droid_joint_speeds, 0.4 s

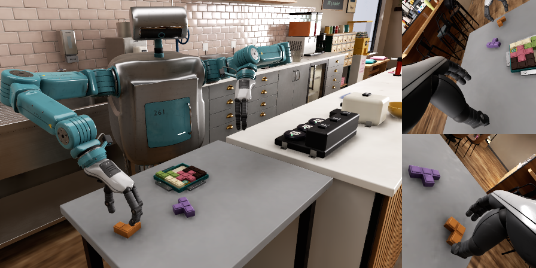R joints 116 59 -121 90 100 -37 -1, 584 -326 53, 0 0 -100, 88 47 0, 63, tips 15 8 125, 21 86 125, 4 86 125. L joints 118 49 -95 122 83 -62 41, 463 115 172, 1 0 -100, -79 61 -1, 78, tips 15 0 124, 21 -93 125, 4 -93 125. Torso joints 280. Camera 1190 -451 470, -81 46 -35, 50 86 -2

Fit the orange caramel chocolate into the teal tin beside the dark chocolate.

[0.00, 0.00, 0.00, 0.00, 0.00, 0.00, 0.00, 0.35, 0.000, 0.000, 0.000, 0.000, 0.000, 0.000, 0.000, 0.000, 0.000, 0.02, 0.00, 0.00, 0.02, -0.04, -0.05, 0.10, 0.19, 0.000, 0.000, 0.000, 0.000, 0.000, 0.000, 0.000, 0.000, 0.000, 0.000]
